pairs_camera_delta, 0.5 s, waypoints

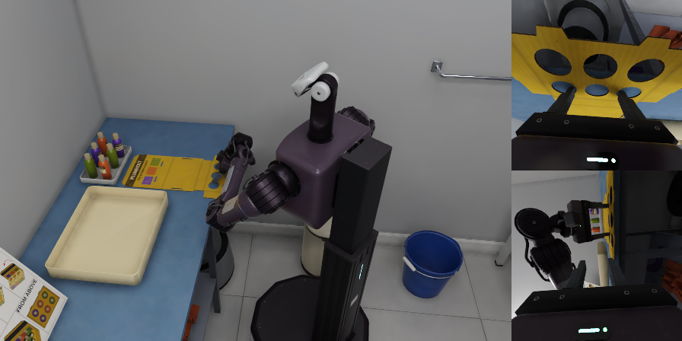R 20 49 1845, -99 -10 11, 0 75 66, 40. L -163 13 1942, -53 59 61, -12 66 -74, 81. Base. Camera 2109, -1 -75 -66

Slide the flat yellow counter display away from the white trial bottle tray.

R: position x=+0 y=+0 z=+0 | L: position x=+14 y=-6 z=+10 rotation rx=-0.2 ry=+0.5 rz=-0.1 grip=-6 | base forward=+0 left=+0 turn_left=+0.0
